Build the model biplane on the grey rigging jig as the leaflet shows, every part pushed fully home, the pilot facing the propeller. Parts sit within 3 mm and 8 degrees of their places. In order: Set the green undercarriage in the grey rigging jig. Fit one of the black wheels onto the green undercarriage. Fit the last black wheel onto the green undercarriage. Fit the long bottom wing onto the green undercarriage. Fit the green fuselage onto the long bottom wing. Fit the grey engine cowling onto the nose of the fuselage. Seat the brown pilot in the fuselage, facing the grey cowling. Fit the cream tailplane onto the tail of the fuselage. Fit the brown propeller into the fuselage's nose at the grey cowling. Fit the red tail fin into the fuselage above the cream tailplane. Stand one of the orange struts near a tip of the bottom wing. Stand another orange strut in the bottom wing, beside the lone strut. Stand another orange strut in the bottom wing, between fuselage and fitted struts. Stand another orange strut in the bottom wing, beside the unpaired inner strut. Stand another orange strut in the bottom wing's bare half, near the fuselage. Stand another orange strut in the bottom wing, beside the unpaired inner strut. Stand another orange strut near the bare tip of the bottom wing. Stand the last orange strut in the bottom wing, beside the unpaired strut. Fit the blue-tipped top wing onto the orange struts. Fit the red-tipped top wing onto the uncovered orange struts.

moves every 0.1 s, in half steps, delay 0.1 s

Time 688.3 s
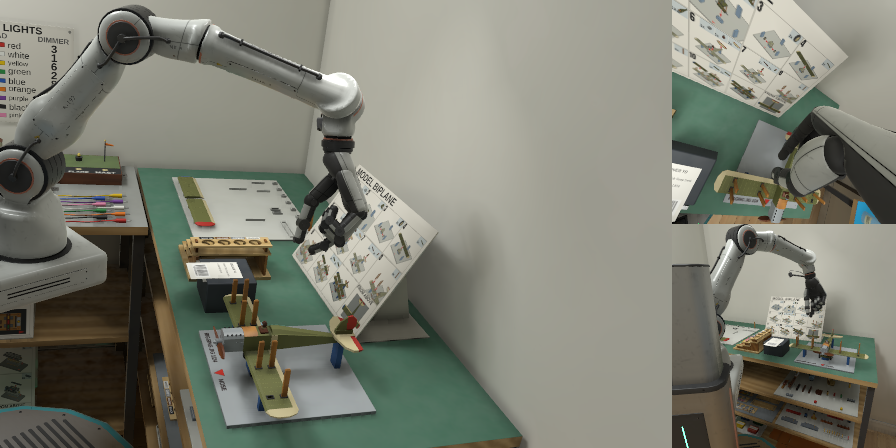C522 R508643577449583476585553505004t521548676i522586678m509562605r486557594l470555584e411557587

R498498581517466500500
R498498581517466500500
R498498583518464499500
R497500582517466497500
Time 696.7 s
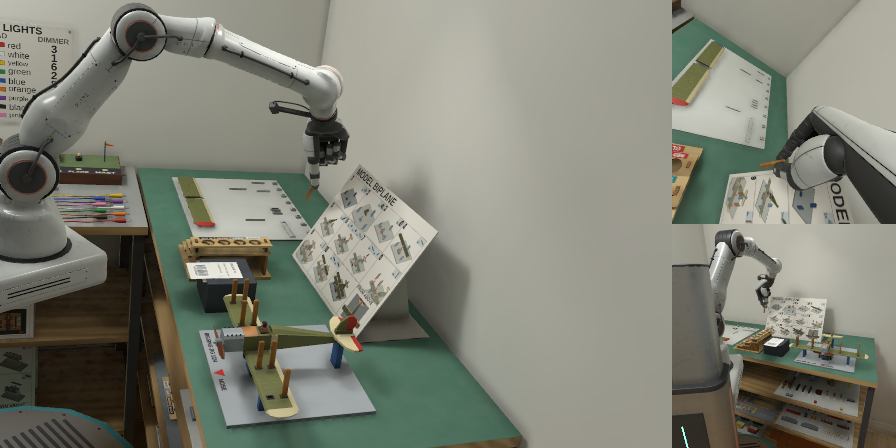C522 R509644666507599493513506599000t522557676i524578678m509564589r486561579l469559572e410558603

R497500407483534520500
R499500408483534520500
R497500409483534517500
R497500409482534516500
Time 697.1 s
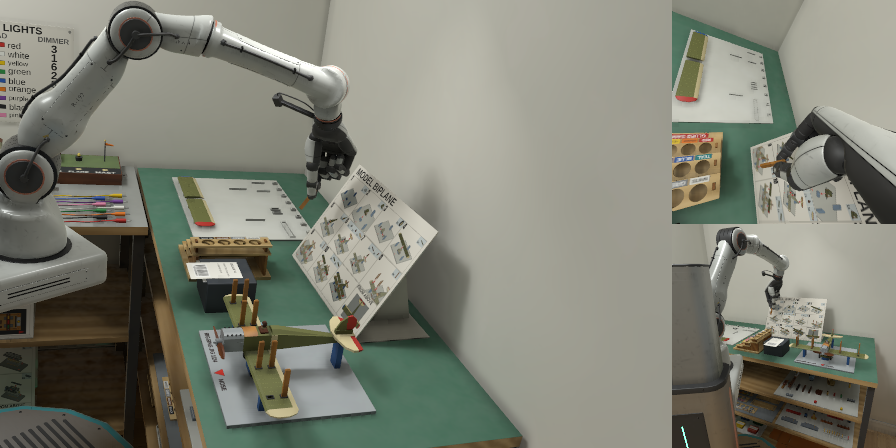C522 R508644645490598482536521591000t522557676i524578678m509564589r486561579l469559572e409557599

R496500411483534514500
R497500412482534513500
R497500412482536513500
R497500415482536510500
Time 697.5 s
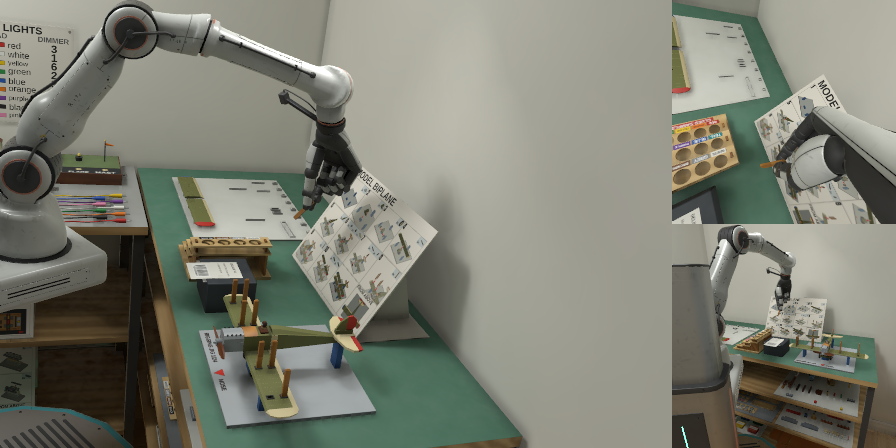C522 R507644626474593475556535575000t522557676i524578678m509564589r486561579l469559572e409556595

R497500412483536508500
R497500412483534508500
R496502411482536507500
R496502414480536506500
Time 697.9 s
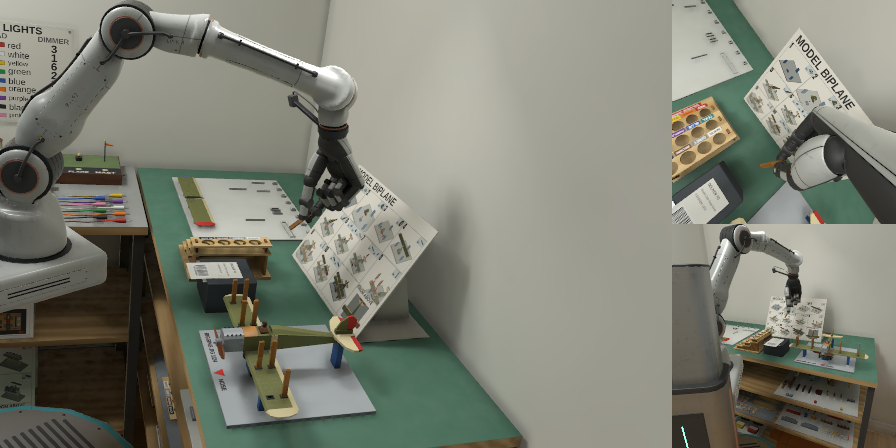C522 R506644607462588474571547553000t522557676i524578678m509564589r486561579l469559572e409556592

R496500414482536504500
R496500414483536503500
R494500415482536501500
R496500414480536500500
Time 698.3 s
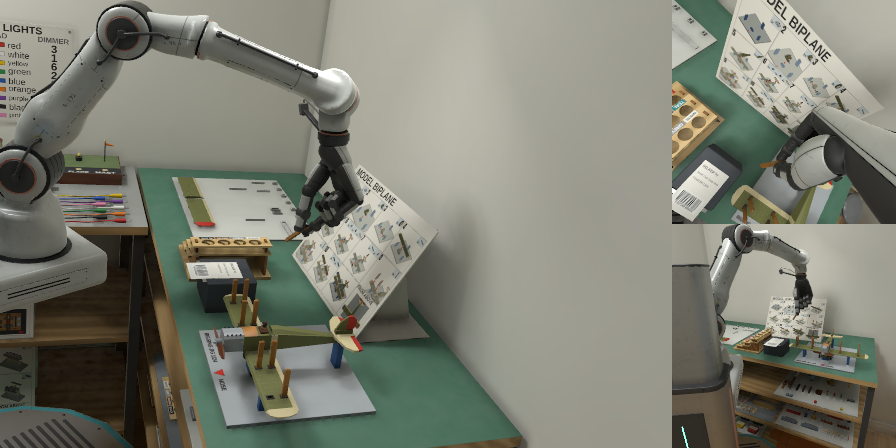C522 R505644588452584476581553525000t522557676i524578678m509564589r486561579l469559572e409555588

R494500415482536499500
R494500418482536499500
R494500418480536497500
R496500419479534496500t503515495
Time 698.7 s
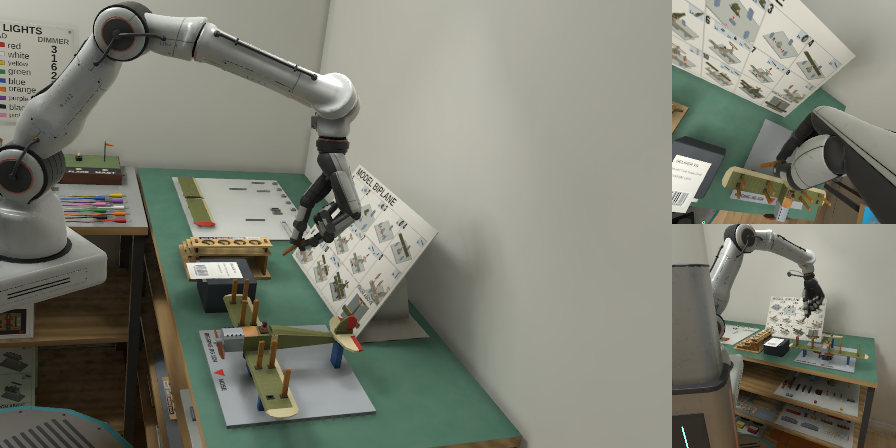C522 R504644570447582479584553494000t522557676i524578678m509564589r486561579l469559572e409556585

R493500417480534494500
R493500419480534494500
R493500417479534493500
R493500419479532490500
